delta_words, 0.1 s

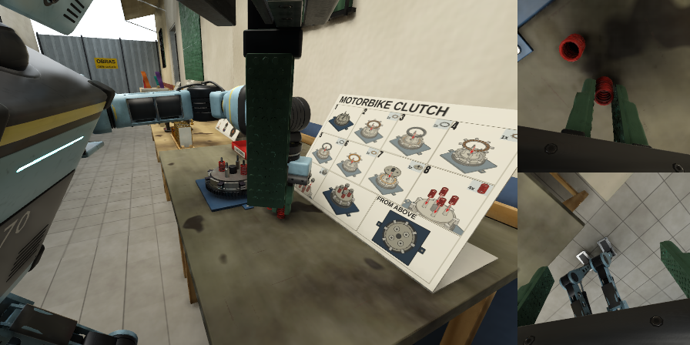R -4 53 60, 0 100 0, -14 0 -99, 110. L 56 278 492, -1 100 0, 94 1 -35, 18. Base. Camera 307, 0 36 93, 100 -1 0

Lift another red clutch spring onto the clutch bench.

R down 1 L down 4 close 11
